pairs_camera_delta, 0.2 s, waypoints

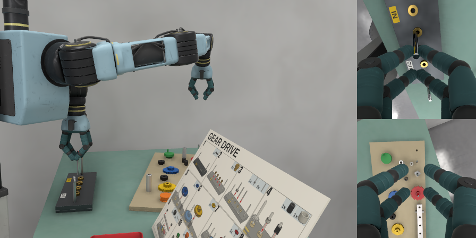R 93 -101 1245, 0 85 53, 100 5 -7, 19, tips 18 -18 131, 19 17 131, -19 18 131, -19 -17 131. L -329 117 971, -4 98 17, 100 4 0, 3, tips 19 9 131, 19 -10 131, -19 -5 129, -19 6 129. Base. Camera 424, 3 -98 -17

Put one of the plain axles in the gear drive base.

R: position x=-1 y=+37 z=+7 rotation rx=-0.2 ry=-0.5 rz=-0.5 grip=-1 index index_x=+0 index_y=+0 index_z=+0 middle middle_x=+0 middle_y=-1 middle_z=+0 ring ring_x=+0 ring_y=+0 ring_z=+0 | L: position x=+1 y=+12 z=+1 rotation rx=-0.2 ry=-0.3 rz=-0.5 grip=-3 thumb thumb_x=+0 thumb_y=-5 thumb_z=-2 index index_x=+0 index_y=+9 index_z=-4 middle middle_x=+0 middle_y=+4 middle_z=-2 ring ring_x=+0 ring_y=-5 ring_z=-2 | base forward=+0 left=+0 turn_left=+0.1
